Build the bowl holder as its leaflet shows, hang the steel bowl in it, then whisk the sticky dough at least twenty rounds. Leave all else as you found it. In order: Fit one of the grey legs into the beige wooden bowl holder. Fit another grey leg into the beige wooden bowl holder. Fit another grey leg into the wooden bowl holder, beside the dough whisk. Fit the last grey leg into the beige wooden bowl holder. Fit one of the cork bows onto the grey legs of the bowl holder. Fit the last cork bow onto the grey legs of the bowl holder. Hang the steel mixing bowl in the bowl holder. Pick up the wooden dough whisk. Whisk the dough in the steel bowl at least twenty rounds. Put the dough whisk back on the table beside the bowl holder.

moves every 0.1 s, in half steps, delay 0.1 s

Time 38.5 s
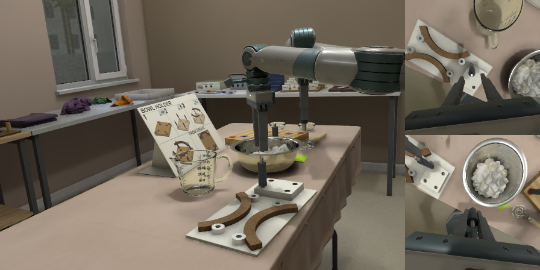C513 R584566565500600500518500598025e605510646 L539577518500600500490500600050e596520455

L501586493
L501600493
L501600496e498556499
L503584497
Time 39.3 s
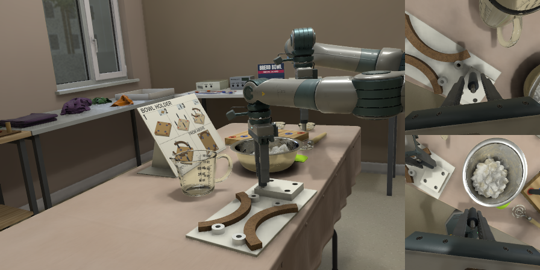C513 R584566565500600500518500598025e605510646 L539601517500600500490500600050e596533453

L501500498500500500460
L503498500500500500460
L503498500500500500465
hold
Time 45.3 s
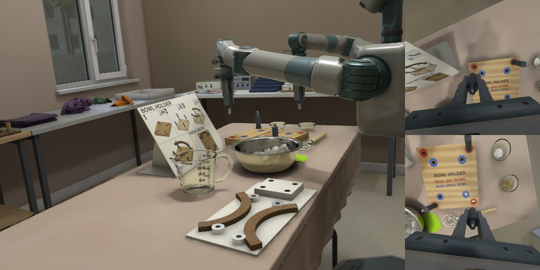C513 R608566677500600500585500552025e683510715 L526566684500600500569500572025e542513601

hold
hold
R500510497 L503510497
R501526498 L504526498
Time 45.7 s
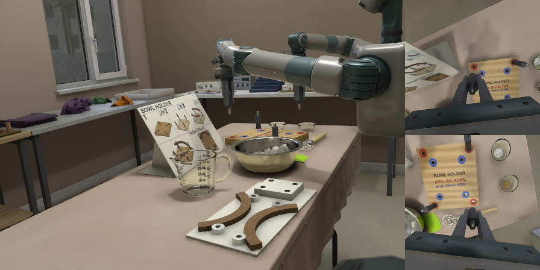C513 R608566677500600500586500552025e683510715 L526566684500600499569500572025e541513601

R503556500 L506558499
R506582499 L506584502
R506604499 L507604504
R506612499e508560509 L507612504
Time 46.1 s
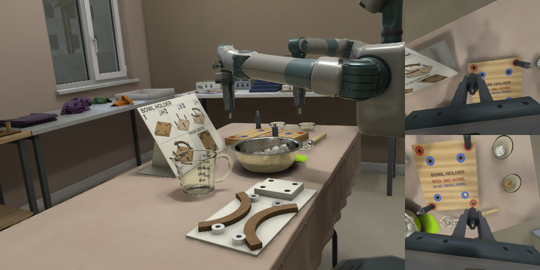C513 R609575677500600500585500552025e683517716 L527575684500600499569501572025e540520601

R504600498e505554507 L507600501
R504580498 L504582498
R503560497 L503560497
R500546497 L501548496e503528500
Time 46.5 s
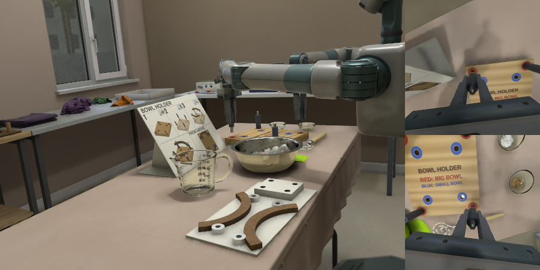C513 R609592677500600500585500552025e684525717 L528592685500600499569501572025e539529600

R500536497 L501538496e503520503
R500528497 L501530496
R500520497 L501522496
R500516497
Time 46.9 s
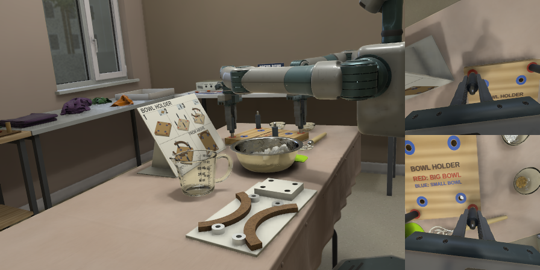C513 R609597677500600501586500552025e684527717 L528596685499600500569500572025e538531600

hold
hold
hold
L501512496500500500500
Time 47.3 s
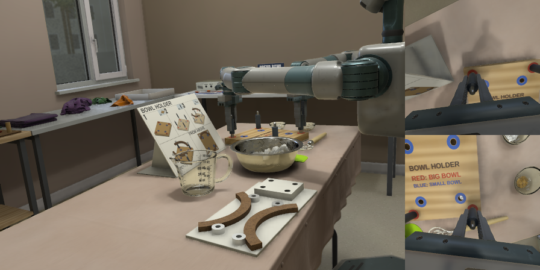C513 R609598677500600501586500552025e684528717 L528597685500600500569500572025e539531600

hold
hold
hold
R500522497 L501528496
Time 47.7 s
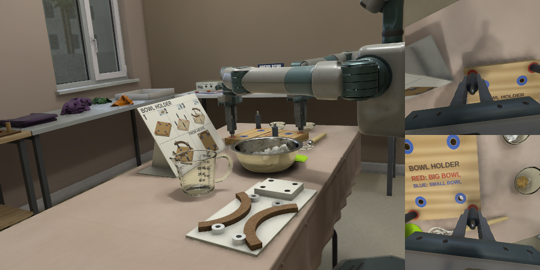C513 R609598677500600501586500552025e684528717 L528597685499600500569500572025e538531600

R500540497 L501546496
R500554497 L501560496
R500558497 L500564497
R500544497 L501552496
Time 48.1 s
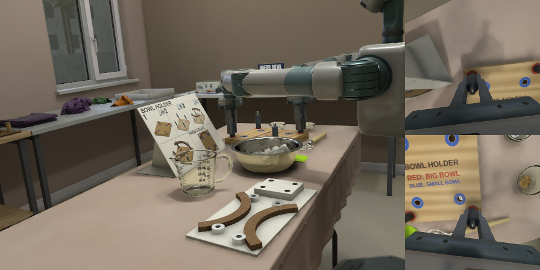C513 R609602677500600500585500552025e684531717 L528602685499600500569500572025e538534600

R498498499 L498500499500500500500
hold
hold
hold
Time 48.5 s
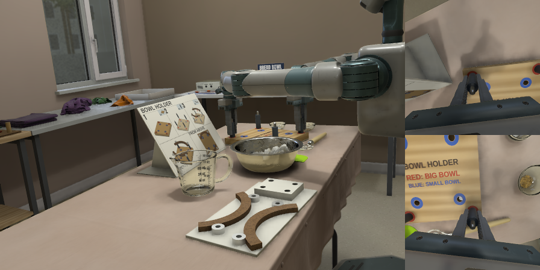C513 R609602677500600500585500552025e684531717 L528602685500600500569500572025e539534600

hold
R498496499 L500498497
R498494499
hold
L500496497
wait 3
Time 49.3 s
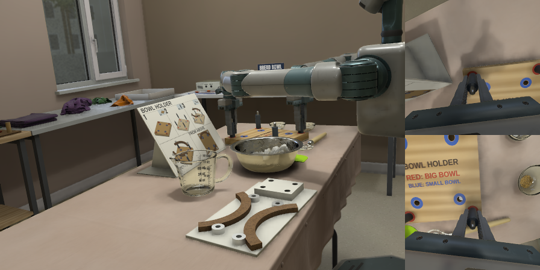C513 R609602677500600500585500552025e684531717 L528602685500600500569500572025e538534600

R498494499502500501525 L500498497502500501525
hold
hold
hold
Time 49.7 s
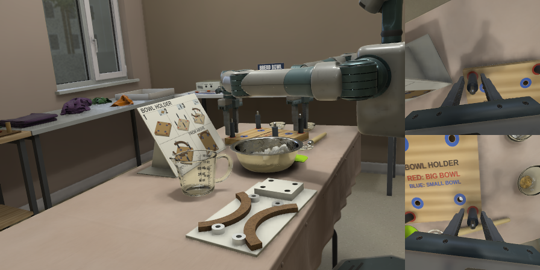C513 R609601677500600500585500552050e684530717 L528602685499600501569500572050e538534600

R501496498 L500496497
R501484498 L500486497
R501466496 L500468497
R501434496 L503438497
R501406496 L504410495
